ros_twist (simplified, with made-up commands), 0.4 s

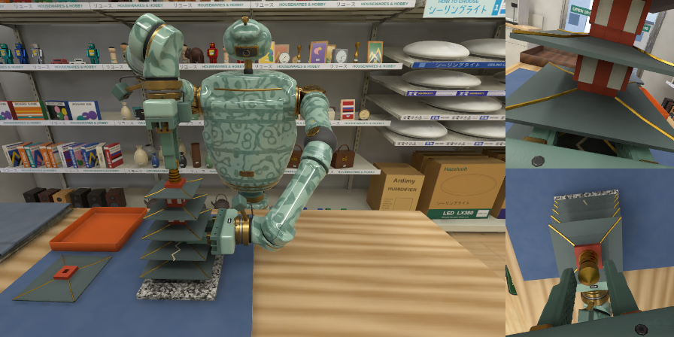R 609 -87 301, 0 0 -100, -98 -21 0, 31. L 610 -83 133, 9 -100 0, -100 -9 0, 45. Base. Camera 1048 128 459, -93 -11 -36, -11 99 0

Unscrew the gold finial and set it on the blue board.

right_twist: {linear: {x: 0.000, y: 0.001, z: -0.002}, angular: {x: -0.03, y: 0.00, z: -2.14}}
right_gripper: {position: 0.031}
left_twist: {linear: {x: 0.000, y: 0.000, z: 0.000}, angular: {x: 0.00, y: 0.00, z: 0.00}}
left_gripper: {position: 0.035}
cmd_vel: {linear: {x: 0.000, y: 0.000}, angular: {z: 0.000}}
